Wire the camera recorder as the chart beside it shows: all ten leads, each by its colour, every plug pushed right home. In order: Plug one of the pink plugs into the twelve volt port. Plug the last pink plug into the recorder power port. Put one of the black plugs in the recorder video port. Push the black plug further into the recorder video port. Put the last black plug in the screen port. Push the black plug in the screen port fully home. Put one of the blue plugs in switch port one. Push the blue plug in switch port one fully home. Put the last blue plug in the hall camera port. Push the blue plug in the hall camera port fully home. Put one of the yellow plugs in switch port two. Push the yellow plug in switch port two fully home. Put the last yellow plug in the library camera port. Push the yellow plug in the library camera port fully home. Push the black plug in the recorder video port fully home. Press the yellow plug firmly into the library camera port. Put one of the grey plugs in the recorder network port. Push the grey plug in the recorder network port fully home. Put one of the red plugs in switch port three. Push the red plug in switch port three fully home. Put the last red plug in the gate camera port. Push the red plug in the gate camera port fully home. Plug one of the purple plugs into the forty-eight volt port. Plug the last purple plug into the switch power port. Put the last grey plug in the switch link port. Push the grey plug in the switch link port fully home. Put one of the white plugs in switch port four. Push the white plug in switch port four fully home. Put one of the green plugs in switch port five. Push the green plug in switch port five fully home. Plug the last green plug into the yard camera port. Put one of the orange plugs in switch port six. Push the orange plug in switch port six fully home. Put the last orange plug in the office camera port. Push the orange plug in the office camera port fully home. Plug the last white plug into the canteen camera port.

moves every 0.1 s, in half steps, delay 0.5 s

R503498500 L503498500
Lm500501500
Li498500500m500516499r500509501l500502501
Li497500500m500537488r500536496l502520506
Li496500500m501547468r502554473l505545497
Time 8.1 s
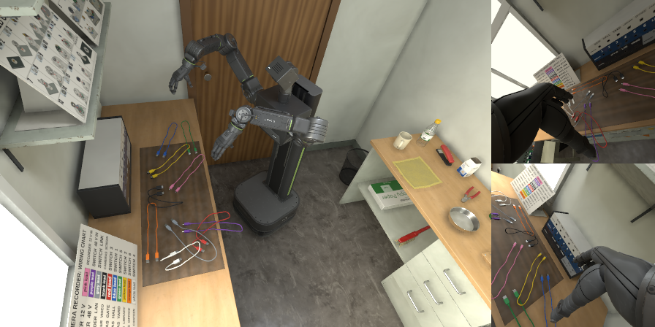C550 R436716550500600500421500439081t513490603i518589604m503590605r489590602l476588586e488693629 L492730462500600500579500561081t513510603i518411604m503410605r489410602l476412586e586691461

Li497500500m502535463r502544457l506551473
Lm501515473r502520462l503532461
Ll502510471
Lm500501495l500500486
Lm500500496r500499496
Rm500499500 Lr500500498l500500498
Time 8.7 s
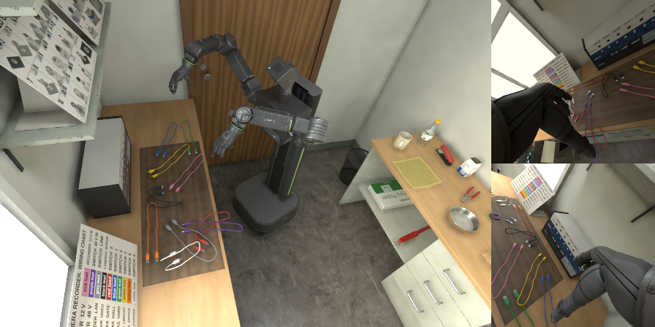C550 R436716550500600500421500439081t513490603i518589604m503590605r489590602l476588586e488693629 L492730462500600500579500561065t513510603i514411604m504456584r490458587l480447589e586691461

Ri498500500m500484499r500491501l500498501 Ll500500499
Ri496500500m500463488r500464495l502480506 Lr500499499
Ri496500500m501453468r502447473l505455497 Lr500499499
Ri497500500m502465463r502457456l506449473
Rl503468461
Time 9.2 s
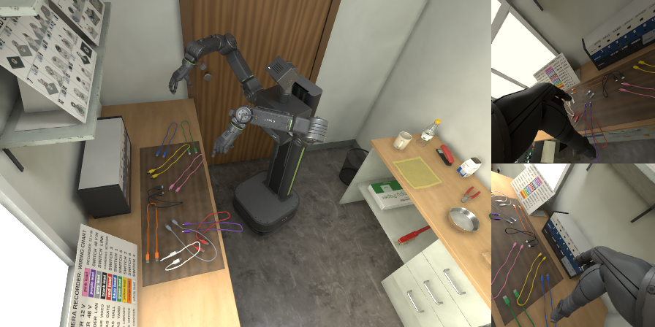C550 R436716550500600500421500439081t513490603i518589604m503590605r489590602l476588586e488693629 L492730462500600500579500561061t513511603i513412604m505463563r491467557l482468551e586691461

Rm501496489l502490471
Rm500499495l500500486
Rm500500496r500501496
R504496501r500500498l501500498 L503496500
R504486501r500500498l500500499e499486499 L503486500e499488499
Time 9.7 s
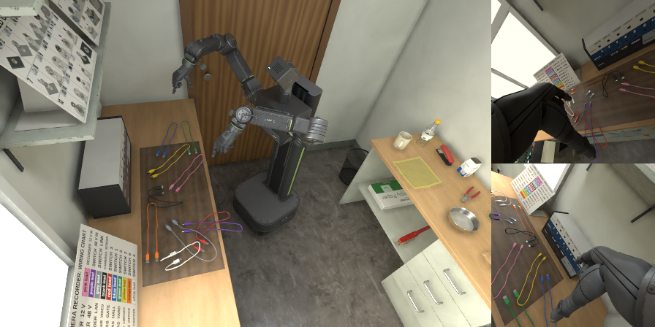C550 R436716550500600500421500439061t513490603i513589604m505538572r491534568l482535573e488693629 L492730462500600500579500561061t513511603i513412604m505463562r492466556l482468550e586691461

R503470500r500500499e499472499 L503472503e499472499
R503454500e499454499 L503454503e497456500
R501440501e498446496 L504440501e497446500
R503430503r500500499e500440494 L503430500e497442503
R503432500e500440494 L503432500e499442501
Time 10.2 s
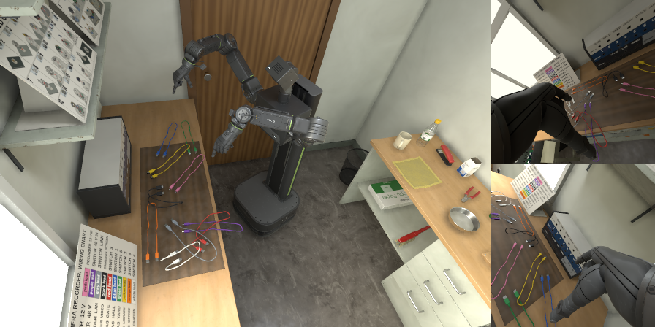C550 R436715550500600500421500439061t513489603i513589604m505536563r491533557l482532551e488693629 L492729462500600500579500561061t513511603i513412604m505463562r492466556l482468550e586690461

R503438500e501440496 L503438500e497444500
R503442500e500442497 L503442500e497444500
R503442500e499444499 L503444500e497444500
R504442501e499444499 L501442501e497444500
R504444501e499444499 L501444501e497444500
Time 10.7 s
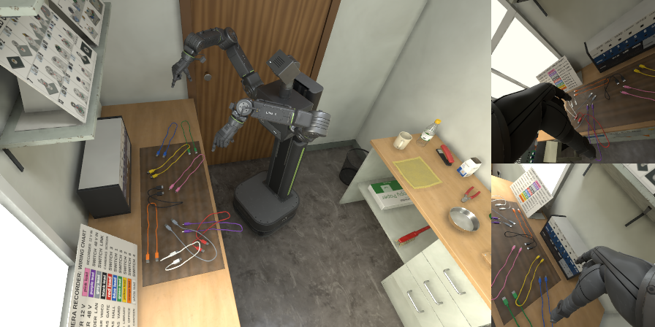C550 R436704550500600500421500439061t513489603i513589604m505536563r491533556l482532550e488683629 L492718462500600500579500561061t513511603i513412604m505463562r492466556l482468550e586680462

R504442501e499444499 L503442500e497444500
R503442500e500444497 L503442500e499444499
R503444500e499444499 L503444500e499446499
R503446500e499444499 L504446501e499446499
R503448500e499446499 L504448501e499446499
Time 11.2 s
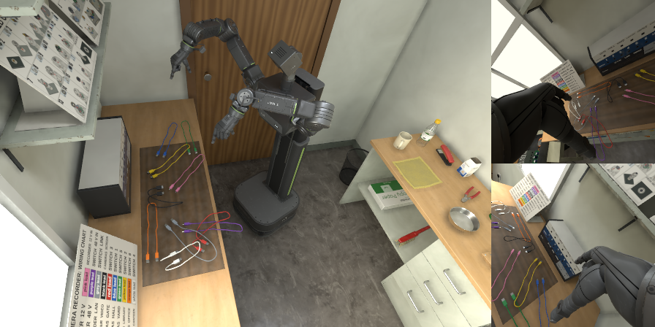C550 R436694550500600500421500439061t513489603i513589604m505536563r491533556l482532550e488674628 L492708462500600500579500561061t513511603i513412604m505463562r492466556l482468550e586671462

R501456501e497448503 L504456501e500448497
R503470503e497462503 L503470500e497462497
R504484501
hold
R503496500
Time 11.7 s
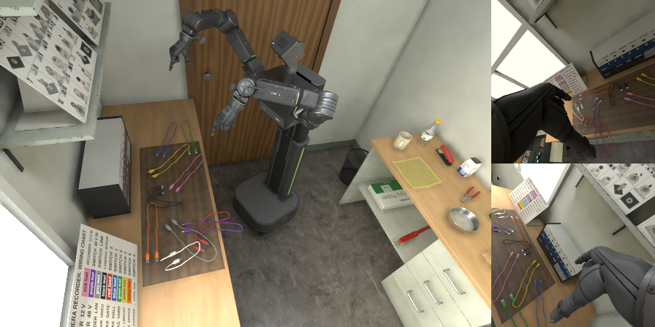C550 R436682550500600500421500439061t513489603i513589604m505536563r491533556l482532550e488660628 L492696462500600500579500561061t513511603i513412604m505463562r492466556l482468550e586658462

hold
hold
hold
L503498503
L500504503
L493514505501502501500
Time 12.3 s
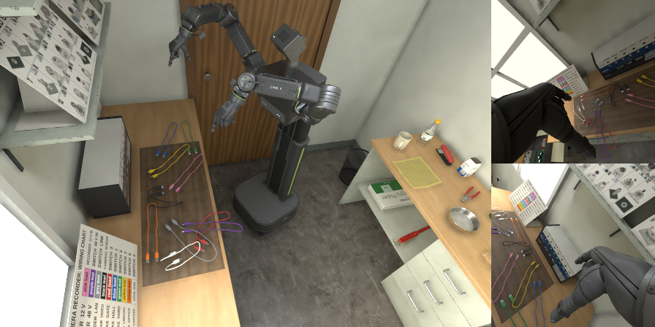C550 R436678550500600500421500439061t513489603i513589604m505536563r491533556l482532550e488655629 L492692462500600500579500561061t513511603i513412604m505463562r492466556l482468550e586653461

L485528511504504501500e481520483
L478542515506506503500e472532472
L470556521509508502500e464546465
L463568526512510505500e458556460
L459580533515510508500e454570456
L458588540518510510500e452582452
L459596546522510512500e452598449
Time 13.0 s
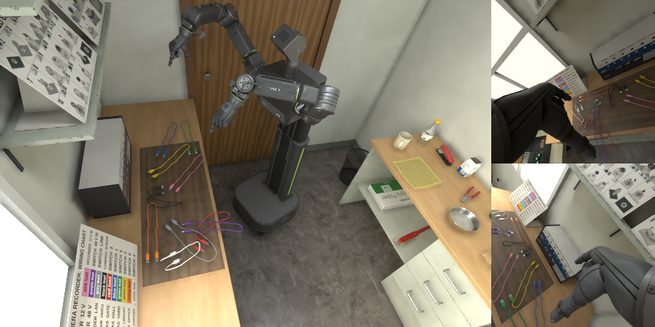C550 R436678550500600500421500439061t513489603i513589604m505536563r491533556l482532550e488655629 L490695463500600501580499560061t513511603i513412604m505463562r492466556l482468550e584654461

L459598552526510516500e455612449
L462600554531508520500e462626450
L466596556537504522500e465640455
L470592554541500526500e477650460
L474586550544496529500e490660467
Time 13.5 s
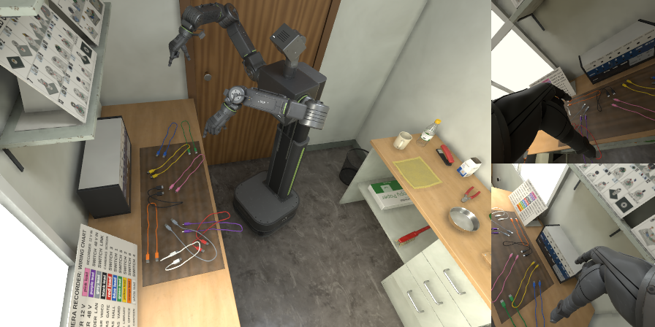C550 R436678550500600500421500439061t513489603i513589604m505536563r491533556l482532550e488655629 L481712470496599511584497554061t513511603i513412604m505463562r492466556l482468550e574669451

L481582539545490530500e501668474
L490576529548484530500e515672486
L498570514550478531500e532676497
L506564497550470531500e546672509
L515564481547466532500e565664518
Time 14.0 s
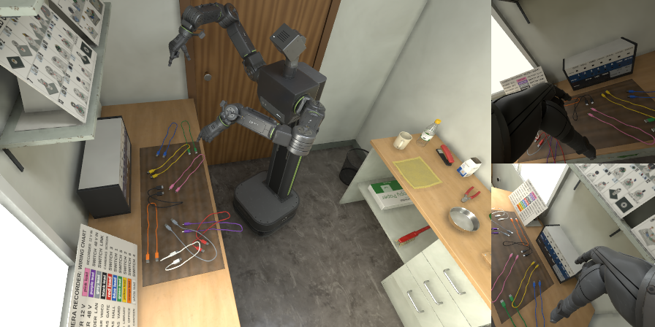C550 R436678550500600500421500439061t513489603i513589604m505536563r491533556l482532550e488655629 L474729481485594532586497550061t513511603i513412604m505463562r492466556l482468550e569689443

L526562465544460529500e577654529
L539562451540458528500e587640538
L548562441535454524500e594626545
L557564433529454521500e600610550
L566564430525454520500e605594554
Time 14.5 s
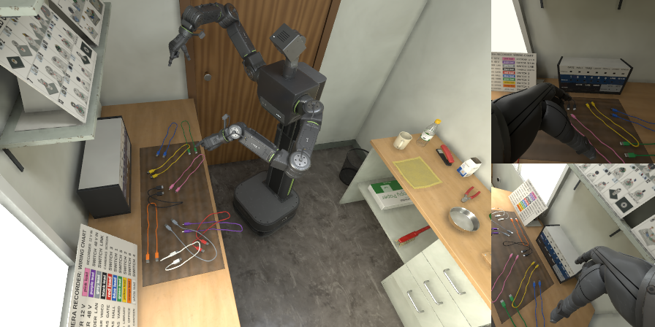C550 R436678550500600500421500439061t513489603i513589604m505536563r491533556l482532550e488655629 L471743485461573556580496560061t513511603i513412604m505463562r492466556l482468550e572722440

L573562428519454517500e606578555
L578558431515456513500e603562555
L583554435509460511500e596548554
L582548439506464508500e591536552
L579542448503468506500e582524547
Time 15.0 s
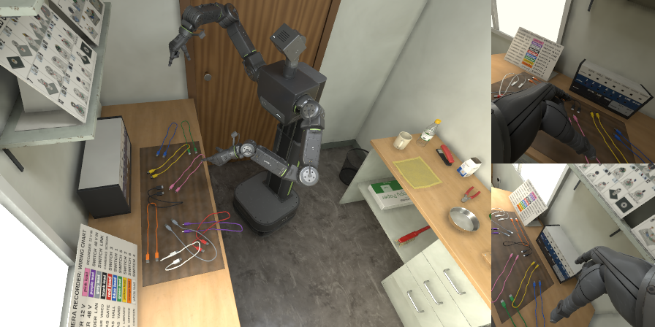C550 R436678550500600500421500439061t513489603i513589604m505536563r491533556l482532550e488655629 L478755475434550556560490579061t513511603i513412604m505463562r492466556l482468550e589750447

L573536455502472504500
L565528464499476504500
L555522472497480503500
L543516479499484501500
L532512486
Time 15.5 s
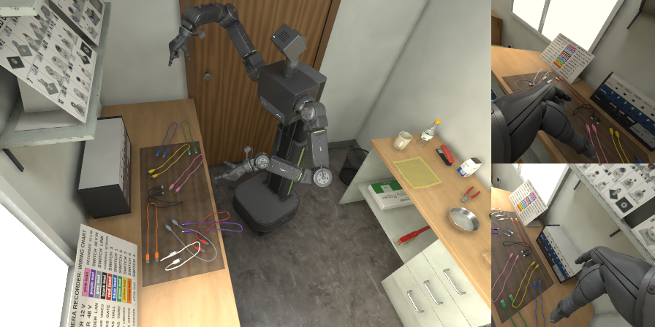C550 R436678550500600500421500439061t513489603i513589604m505536563r491533556l482532550e488655629 L492765461417539539537487592061t513511603i513412604m505463562r492466556l482468550e609762457

L521508492499494501500
hold
hold
hold
hold
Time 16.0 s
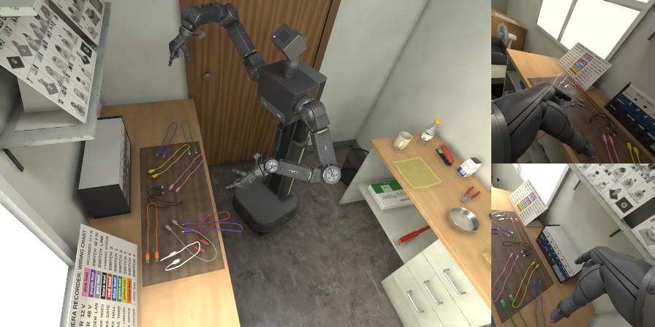C550 R436678550500600500421500439061t513489603i513589604m505536563r491533556l482532550e488655629 L504771453411537526523488597061t513511603i513412604m505463562r492466556l482468550e623764465

hold
hold
hold
L503498503
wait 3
R501500501
R500512506498504496500
R494538516498512487500
R486576530496526478500e477536522
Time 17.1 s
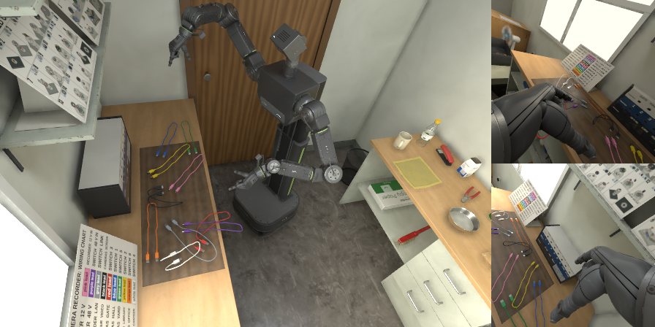C550 R436678550500600500421500439061t513489603i513589604m505536563r491533556l482532550e488655629 L506771453410537524522489597061t513511603i513412604m505463562r492466556l482468550e625764466

R474616550493540469500e465560536 L501498501
R456648570490554467500e460584553
R442674585484564470500e460606566
R438700592483570474500e464630576
R451726588479574476500e471654577 L501498501
R475746572475574477500e483676573
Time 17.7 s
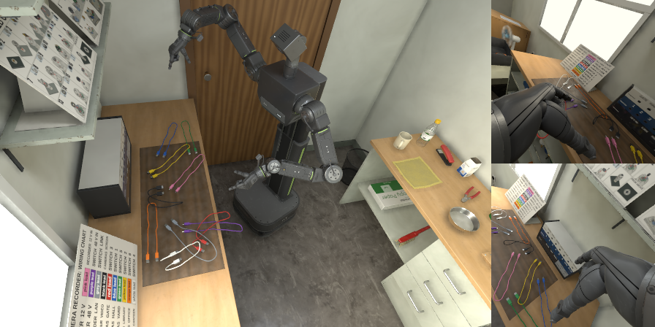C550 R435685553508600498416506446061t513489603i513589604m505536563r491533556l482532550e487657630 L506771453410537524522489597061t513511603i513412604m505463562r492466556l482468550e625764466

R494750546468570485500
R505736512462560498500
R513708477455546511500e521708527
R528674439450534520500e532706507
R546638404445522523500e539704484
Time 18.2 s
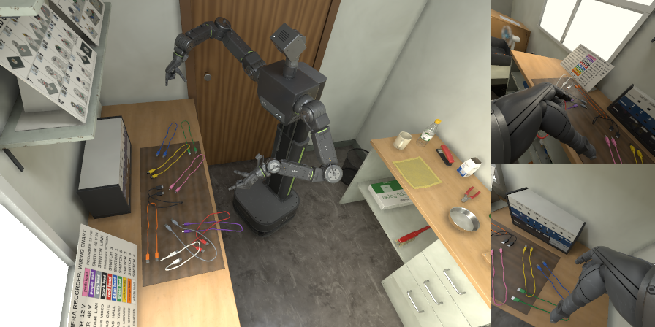C550 R424728570523594476403522491061t513489603i513589604m505536563r491533556l482532550e478686647 L506771453410537524522489597061t513511603i513412604m505463562r492466556l482468550e625764466

R566602373439514523500e542688465
R583566354436506520500e545672449
R594530348436500518500e546650439
R597500353439496517500e545628435
R592480371444494514500e539604438
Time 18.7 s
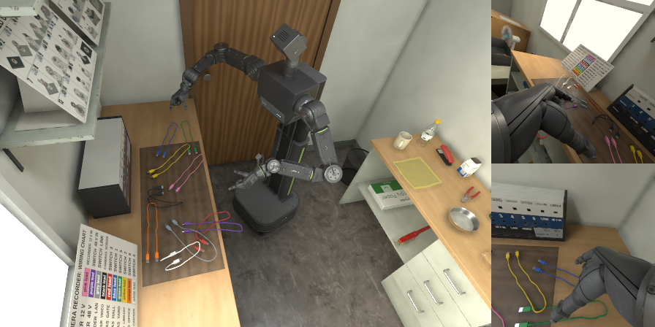C550 R425766567510584447403521515061t513489603i513589604m505536563r491533556l482532550e481719653 L506771453410537524522489597061t513511603i513412604m505463562r492466556l482468550e624764466

R582472394452492511500e533580446
R565470422464492508500e525558458
R543478452476494506500e517536472
R524488476e511518485
Re504506493
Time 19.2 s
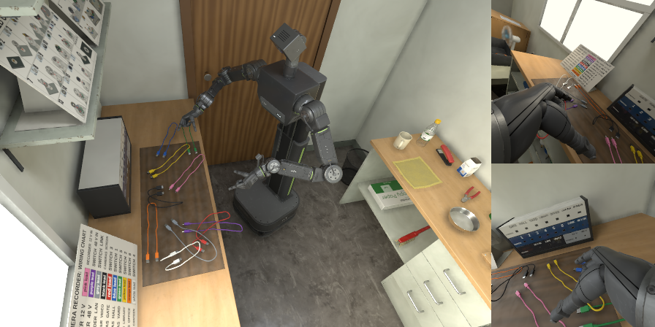C550 R442776536499553415401514510061t513489603i513589604m505536563r491533556l482532550e491756641 L506771453410537524522489597061t513511603i513412604m505463562r492466556l482468550e624764466

R504498498497500500500
R501498501
hold
hold
hold
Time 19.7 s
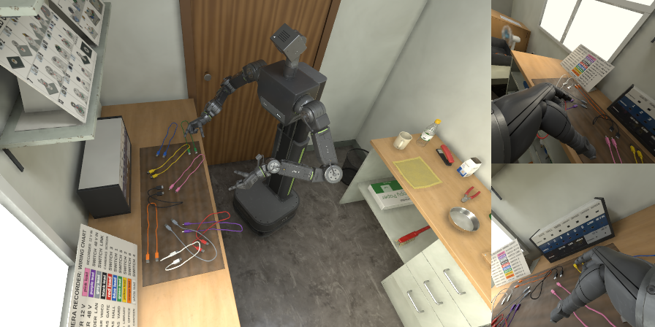C550 R451771525500538408401511505061t513489603i513589604m505536563r491533556l482532550e494764636 L506771453410537524522489597061t513511603i513412604m505463562r492466556l482468550e624764466

hold
R503498503
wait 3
B500500501
B503502508
B507504519
B512507533
B516510545
B519513557
B522514565
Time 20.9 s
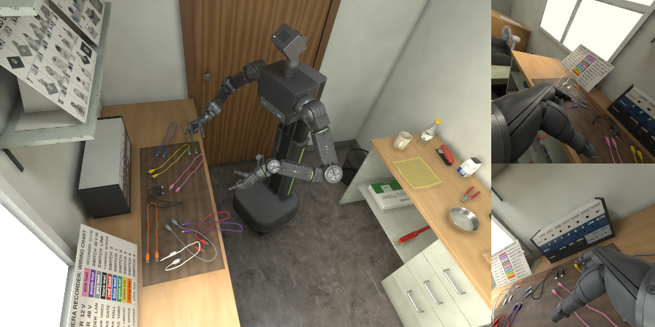C550 R451771525500537407401512504061t513489603i513589604m505536563r491533556l482532550e494764636 L506771453410537524522489597061t513511603i513412604m505463562r492466556l482468550e625764466

B525516572
B526517577
B527518579
B527518578
B526517575
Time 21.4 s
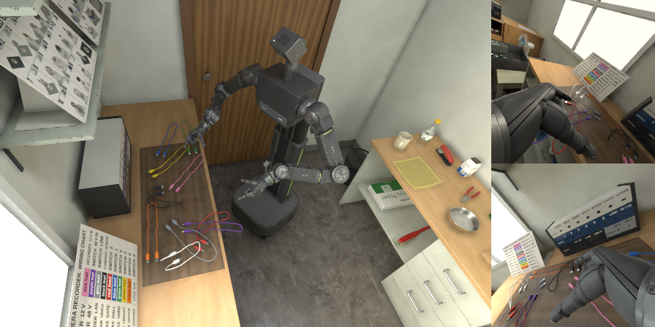C550 R456771497515537408401512489061t513489603i513589604m505536563r491533556l482532550e480764610 L521771434408537510506489599061t513511603i513412604m505463562r492466556l482468550e638764466

B523516570
B521514562
B518512553
B514509541
B510506528
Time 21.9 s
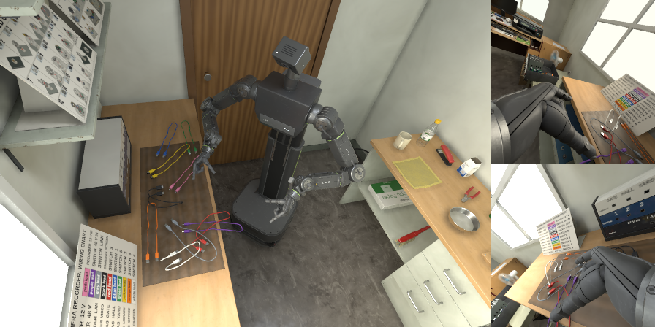C550 R472771454537537415407512465061t513489603i513589604m505536563r491533556l482532550e468764574 L551771410408537487481489598061t513511603i513412604m505463562r492466556l482468550e655764470

B505503515
hold
hold
hold
hold
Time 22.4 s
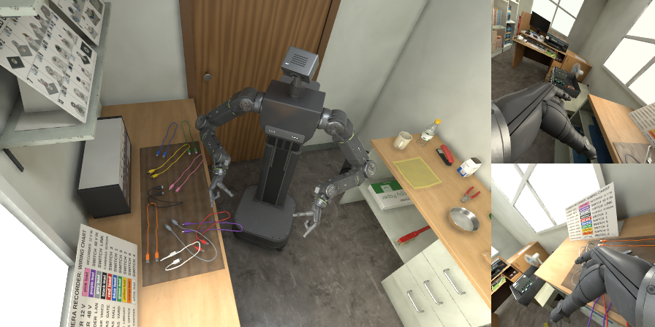C550 R495771422554537425417511446061t513489603i513589604m505536563r491533556l482532550e466764539 L582771396413537468461488591061t513511603i513412604m505463562r492466556l482468550e670764477

hold
hold
hold
R499498504
R491502513501504501500t500506501i500495501
